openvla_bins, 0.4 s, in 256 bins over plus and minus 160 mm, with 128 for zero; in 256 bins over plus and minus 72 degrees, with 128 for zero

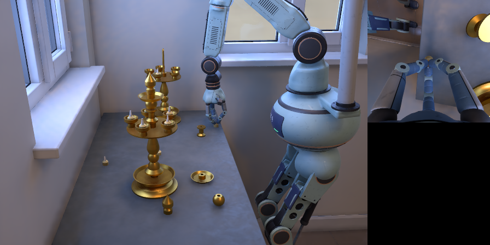R 139 -9 1603, 10 92 39, -95 -3 32, 2, tips 0 -10 146, 8 4 147, -8 4 147. Base. Camera 648, -1 -92 -39

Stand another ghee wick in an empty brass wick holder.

119 95 121 128 126 127 0 128 127 129 130 129 129 127 129 129 128 128 128
